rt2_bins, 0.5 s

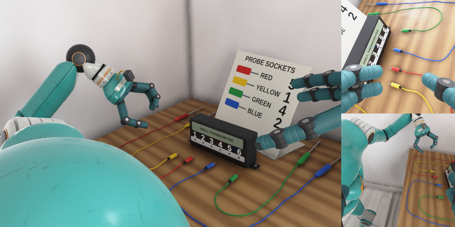R 331 -60 354, -24 87 -42, 94 32 13, 126, tips 0 -75 146, 12 74 147, -12 74 147. L 387 398 181, 55 -46 -70, -83 -38 -41, 47, tips 0 39 138, 12 -26 131, -12 -26 131. Camera -27 -306 545, 51 76 -41, 81 -58 -6

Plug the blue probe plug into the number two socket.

0 128 128 128 128 128 128 0 128 128 128 128 128 128 128 128 128 160 101 97 191 143 34 206 128 118 125 128 131 128 128 131 128
